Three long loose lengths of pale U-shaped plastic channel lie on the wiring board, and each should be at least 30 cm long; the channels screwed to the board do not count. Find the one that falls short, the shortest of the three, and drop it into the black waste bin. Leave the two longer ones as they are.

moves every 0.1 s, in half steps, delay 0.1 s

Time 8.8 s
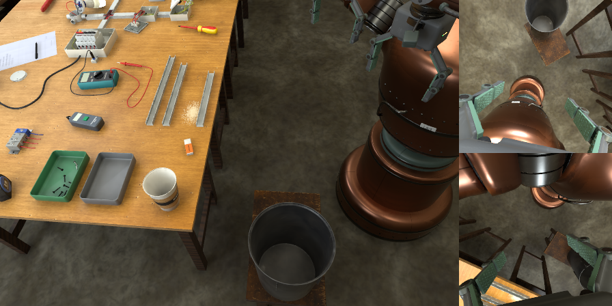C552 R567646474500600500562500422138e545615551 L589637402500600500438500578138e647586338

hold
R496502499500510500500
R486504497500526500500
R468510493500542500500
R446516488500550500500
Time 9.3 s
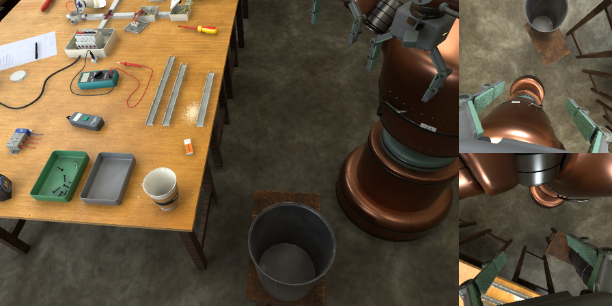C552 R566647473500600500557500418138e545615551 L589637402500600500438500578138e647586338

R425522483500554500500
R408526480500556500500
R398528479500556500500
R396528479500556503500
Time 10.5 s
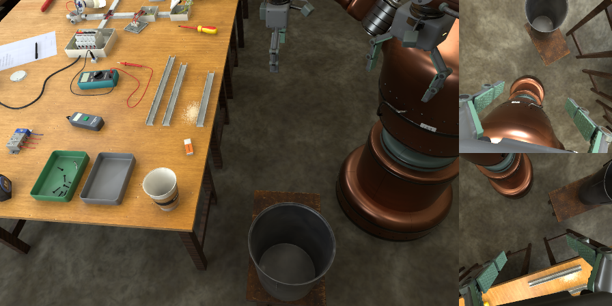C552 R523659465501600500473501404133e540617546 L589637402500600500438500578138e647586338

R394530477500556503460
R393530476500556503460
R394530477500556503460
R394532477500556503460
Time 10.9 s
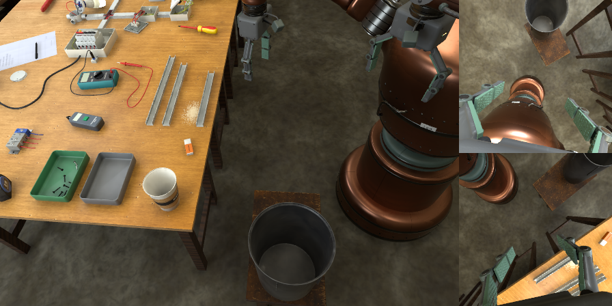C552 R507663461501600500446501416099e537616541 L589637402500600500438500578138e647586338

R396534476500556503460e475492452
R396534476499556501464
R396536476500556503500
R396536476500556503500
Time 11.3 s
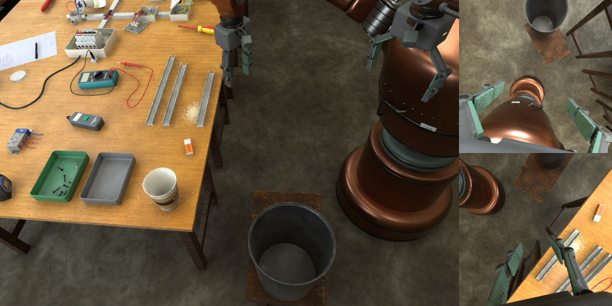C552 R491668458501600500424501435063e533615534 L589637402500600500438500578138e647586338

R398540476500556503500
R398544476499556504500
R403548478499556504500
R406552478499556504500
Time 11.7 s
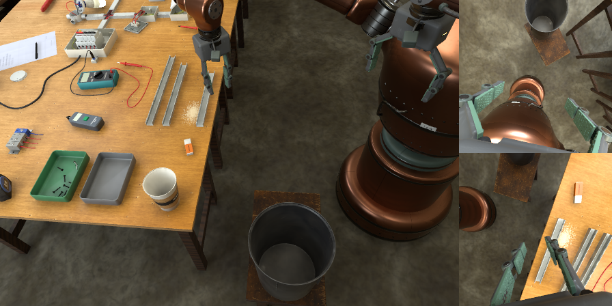C552 R475675455501600500408501460050e528616524 L589637402500600500438500578138e647586338

R417552481499556501500e475514437
R430550482499556501500
R448542487499556501500
R465530490500556503500 L503498500
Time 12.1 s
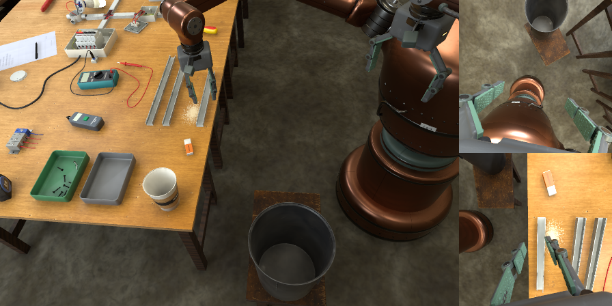C552 R462683452501600500401501488050e524618515 L589637402500600500438500578138e647586338

R480520494500546503500
hold
hold
hold
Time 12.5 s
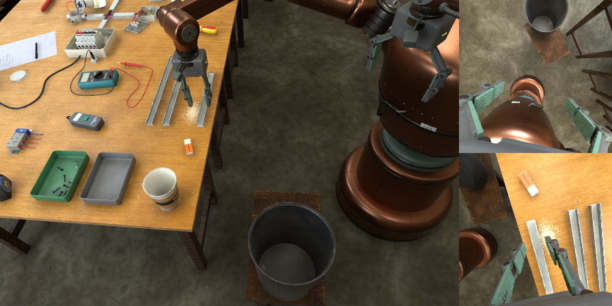C552 R459686451500600500401500511050e522620511 L589637402500600500438500578138e647586338

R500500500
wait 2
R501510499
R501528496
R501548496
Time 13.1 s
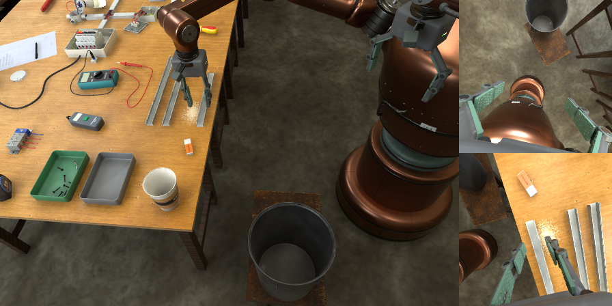C552 R459686451500600500401500512050e522620511 L589637402500600500438500578138e647586338

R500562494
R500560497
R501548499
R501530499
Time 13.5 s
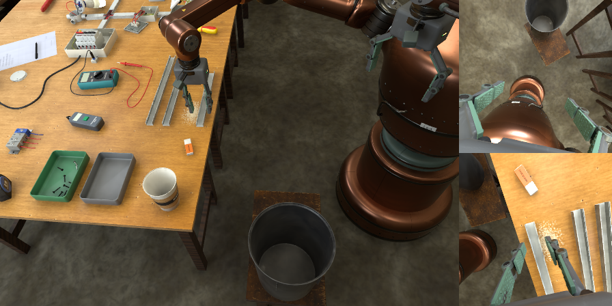C552 R459694451500600500401500512050e521623511 L589637402500600500438500578138e647586338

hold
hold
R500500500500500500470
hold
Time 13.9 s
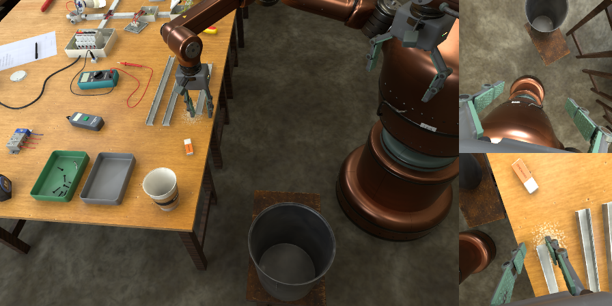C552 R459698451500600500401500512050e521624511 L589637402500600500438500578138e647586338

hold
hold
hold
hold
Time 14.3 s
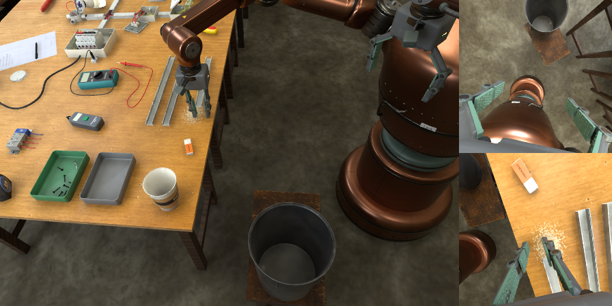C552 R459698451500600500401500512029e521624511 L589637402500600500438500578138e647586338

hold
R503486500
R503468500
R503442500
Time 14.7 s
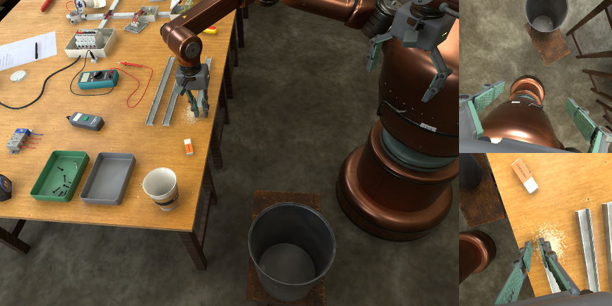C552 R459698451500600500401500512020e521624511 L589637402500600500438500578138e647586338

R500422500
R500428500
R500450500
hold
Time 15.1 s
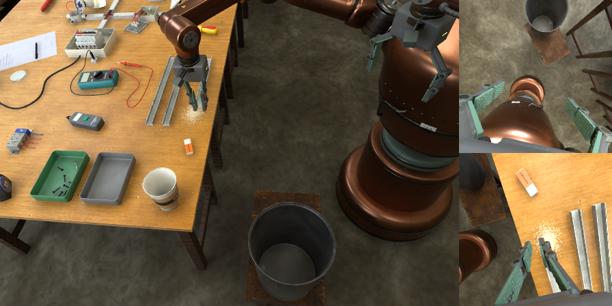C552 R459689451500600500401500512020e522621511 L589637402500600500438500578138e647586338

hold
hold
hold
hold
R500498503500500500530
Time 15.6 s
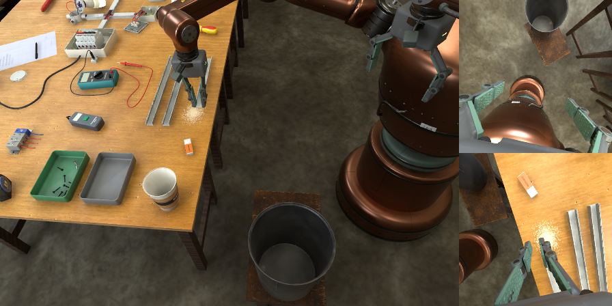C552 R459686451500600500401500512020e522620510 L589637402500600500438500578138e647586338

R498498521
R497500545
R493500573
R490504593e518498561
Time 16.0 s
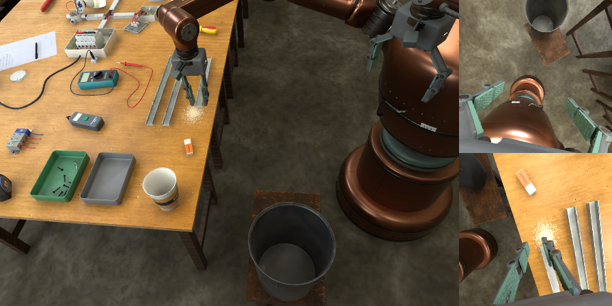C552 R458686454500600500401500512037e522620512 L589637402500600500438500578138e647586338

R489514603
R492526600500498500500
R495548578
R497564551
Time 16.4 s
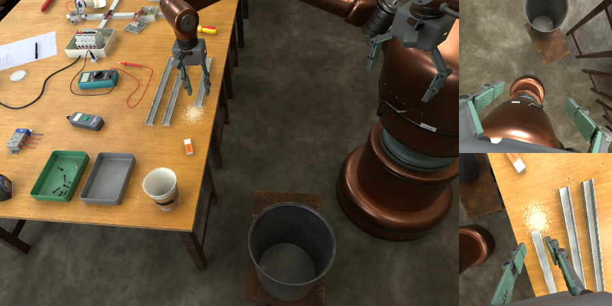C552 R457688469500600500401500512050e525621522 L589637402500600500438500578138e647586338

R498562524501498499500
R500550508
R500528503
R501514501
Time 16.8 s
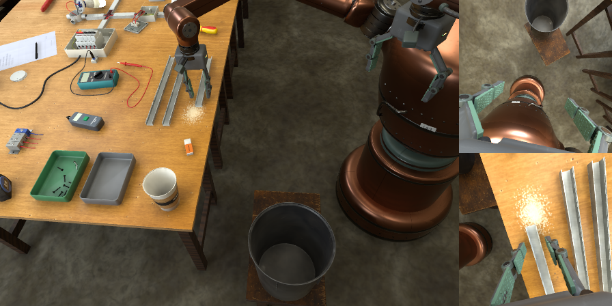C552 R456697473501600500401501511050e526624525 L589637402500600500438500578138e647586338

hold
R501500499500500500470
hold
hold
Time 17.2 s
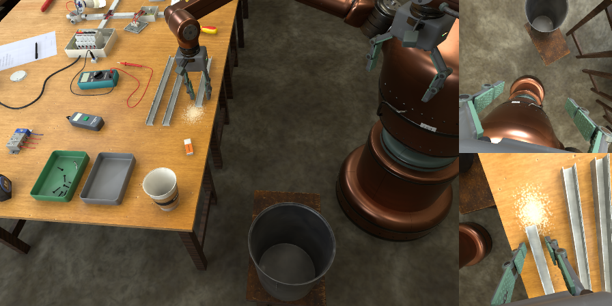C552 R457698473501600500401501511045e525624525 L589637402500600500438500578138e647586338

hold
hold
hold
hold
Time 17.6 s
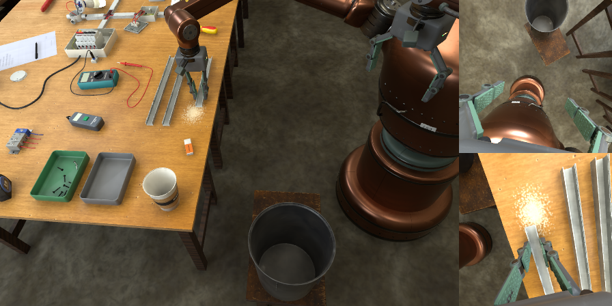C552 R457698473501600500401501511024e525624525 L589637402500600500438500578138e647586338

hold
R501496501
R501480501
R501458501
R500434500
R500420500
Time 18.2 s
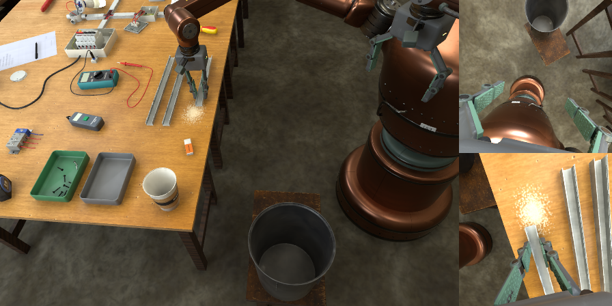C552 R457696473501600500401501510024e526624526 L589637402500600500438500578138e647586338

R500434500
hold
hold
hold
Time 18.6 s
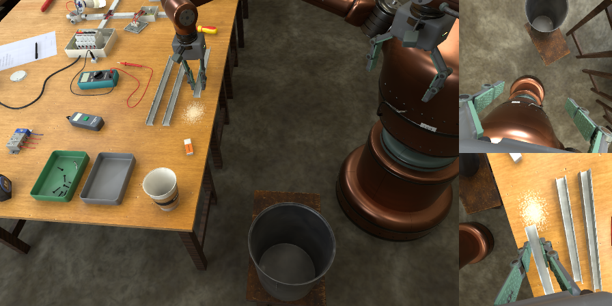C552 R457686473501600500401501511024e526621525 L589637402500600500438500578138e647586338

hold
hold
hold
R509488486499500501500
R517478466496500501500
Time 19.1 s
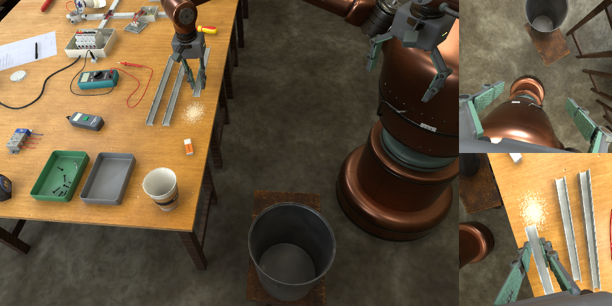C552 R456686473501600500401501511024e526621525 L589637402500600500438500578138e647586338

R533460434491498503500e504480493
R548448406487498501500e506476489
R559442383482494501500e506472486
R565440372476494501500
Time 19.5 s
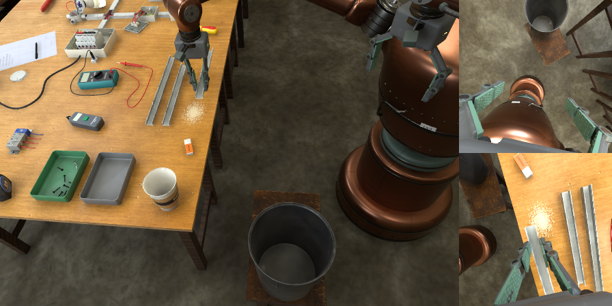C552 R461680464499600496400500510024e527619524 L589637402500600500438500578138e647586338

R567442365470490501500
R568442364467490501500
R570444362465488501500
R571448361463488500500
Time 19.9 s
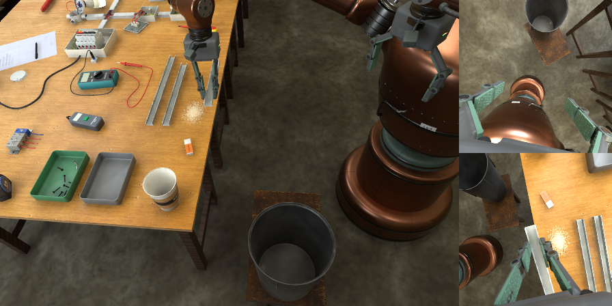C552 R471672444499598482400500505024e527616522 L589637402500600500438500578138e647586338

R571450361460486500500
R571452361459484498500e496500487
R570454359456484498500e495502486
R572456359456482498500e493502482
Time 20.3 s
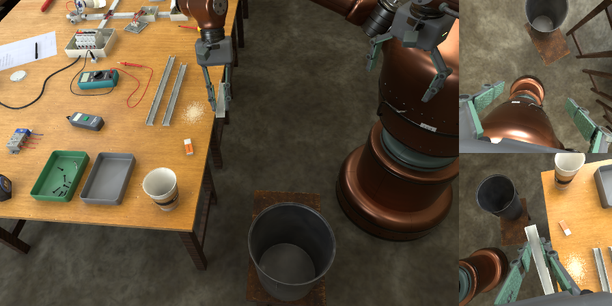C552 R481664422501593463400500498024e526616520 L589637402500600500438500578138e647586338

R571458358456482495500
R572460359456482495500
R571462358458482494500
R571466358458484494500
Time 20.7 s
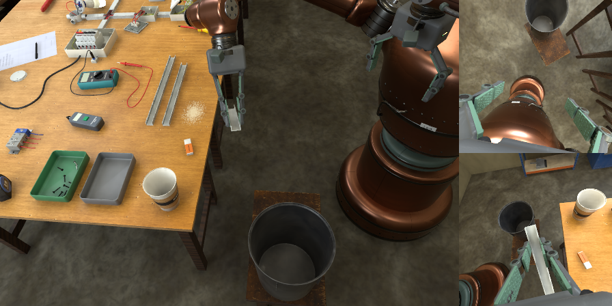C552 R491658401507582444401500489024e525617516 L589637402500600500438500578138e647586338

R573470357459484492500e481520446
R573474357462484492500
R573476357465484492500
R573482357466486494500
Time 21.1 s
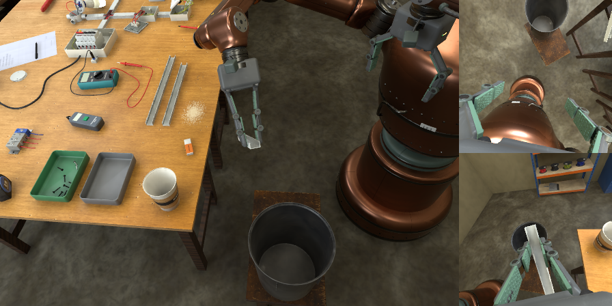C552 R502654379515569429402500480024e522620509 L589637402500600500438500578138e647586338

R573490357469488494500
R575498357472488494500
R574510358477490494500e489540399
R574524361482492496500e494538397
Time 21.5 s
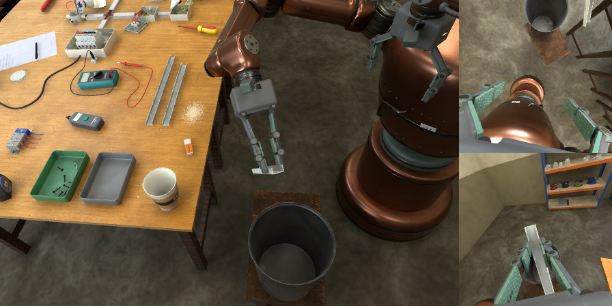C552 R513652357522557421404500473024e519625496 L589637402500600500438500578138e647586338

R570548368487494496500e500538397
R567570379490496498500e501548401
R555602402e501558418
R542626426497500500500
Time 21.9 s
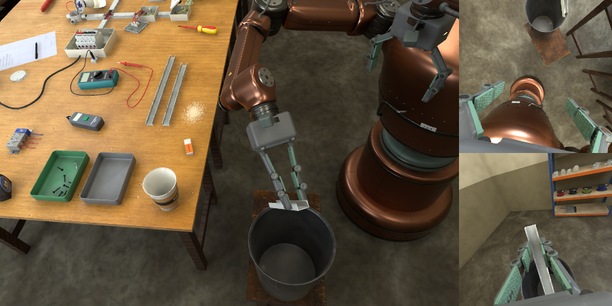C552 R523659337527551418405500469024e518631480 L589637402500600500438500578138e647586338

R526644455
R514654478
R507660493
R503658503
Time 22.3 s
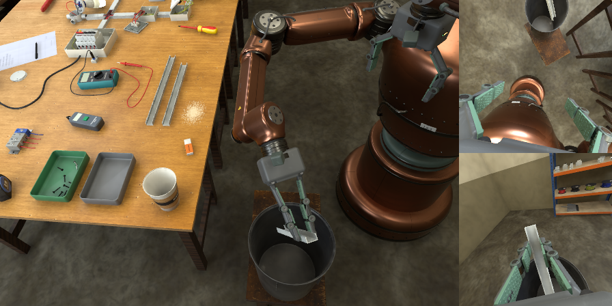C552 R527680330527550418405500469024e517642472 L589637402500600500438500578138e647586338

R500652508
R498642510
R498626510e504584504
R500608508e507572502
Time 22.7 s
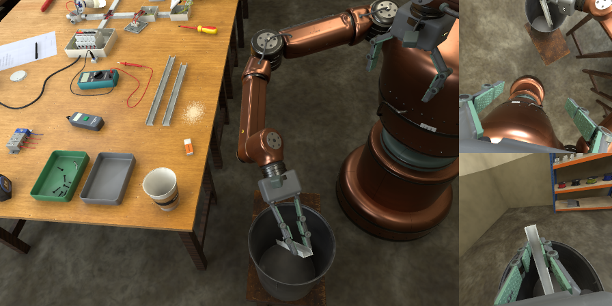C552 R527703331527550418405500469024e517658472 L589637402500600500438500578138e647586338

R500582506e506552500
R500556503
R501530501
hold
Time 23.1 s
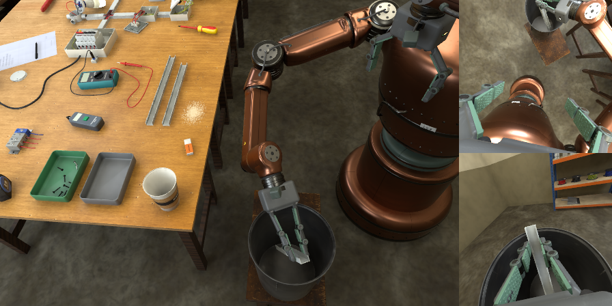C552 R527715331527550417405500469024e518667472 L589637402500600500438500578138e647586338

hold
hold
R500500500499500501534
hold
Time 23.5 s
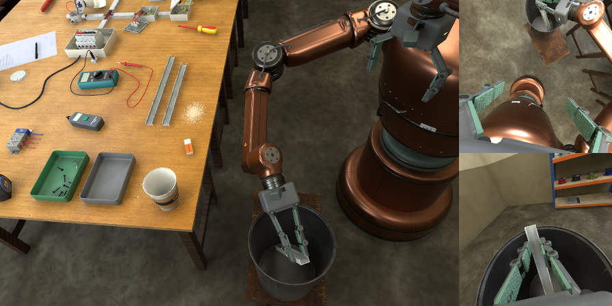C552 R527717331526550418405500469024e518668472 L589637402500600500438500578138e647587338

hold
R500498500500500500500
hold
hold
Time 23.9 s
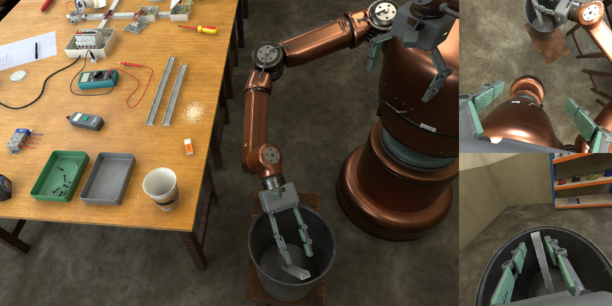C552 R527717331526550417405499469053e518669472 L589637402500600500438500578138e647587338

R500496503500500500540
R498482510500500500540
R496460518500500500540
R490428532500500500540
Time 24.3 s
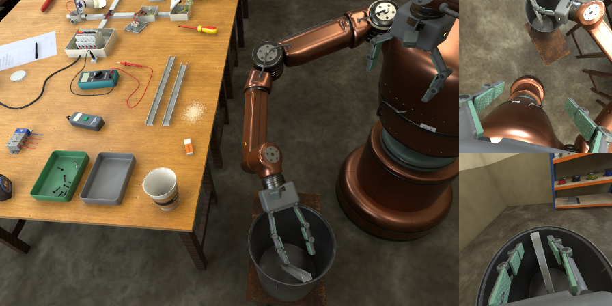C552 R527716332526550417405500469066e518668472 L589637402500600500438500578138e647587338

R485400545500500500540
R482386554500500500540
R484384555500500500540
R487404547500498500540
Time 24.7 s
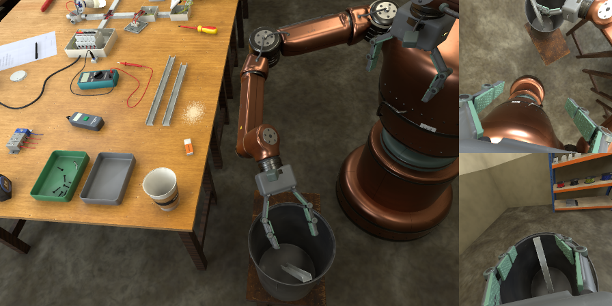C552 R525702338526550417405499470100e516660478 L589637402500600500438500578138e647587338

R490428532500498500533
R494458520
hold
hold
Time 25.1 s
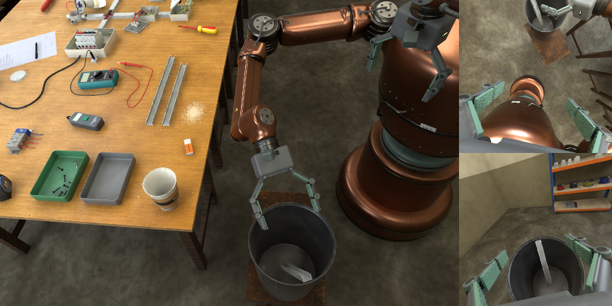C552 R523691343526550417405499469136e515652485 L589637402500600500438500578138e647587338

hold
hold
hold
hold
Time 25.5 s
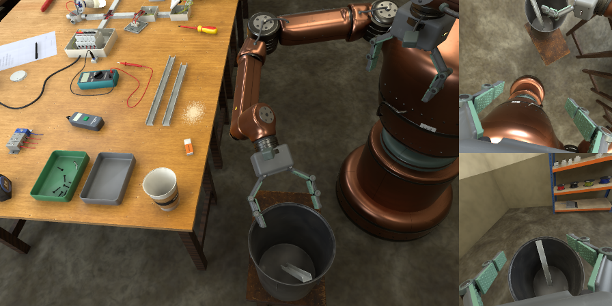C552 R523690344526550417405499469138e515651485 L589637402500600500438500578138e647587338

hold
hold
hold
hold
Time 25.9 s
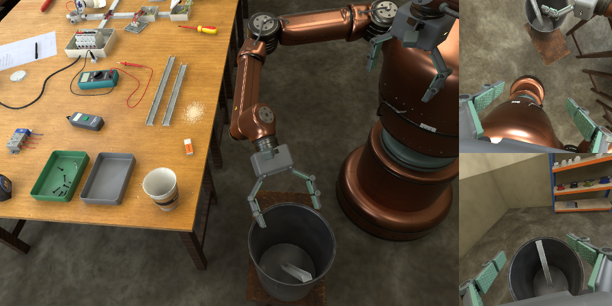C552 R523690344526550417405499469138e515651485 L589637402500600500438500578138e647587338

done
